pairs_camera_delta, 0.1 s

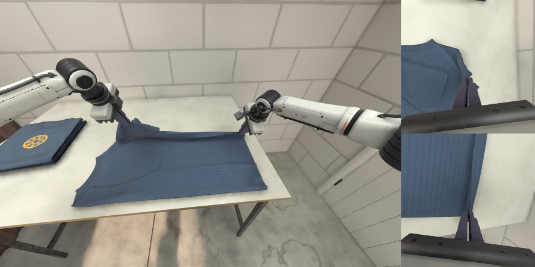R 211 -8 680, -5 38 93, -9 -92 37, 5. L -321 -49 576, -4 38 92, -9 -92 38, 5. Base. Head 7 41. Camera 490, 0 -75 -66

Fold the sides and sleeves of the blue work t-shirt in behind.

R: position x=+1 y=-6 z=+7 rotation rx=+0.2 ry=+0.0 rz=+0.0 grip=+1 | L: position x=+1 y=-5 z=+6 rotation rx=+0.2 ry=+0.0 rz=+0.0 grip=+2 | base forward=-7 left=+0 turn_left=+0.0 | head pan=-0.1 tilt=+0.0
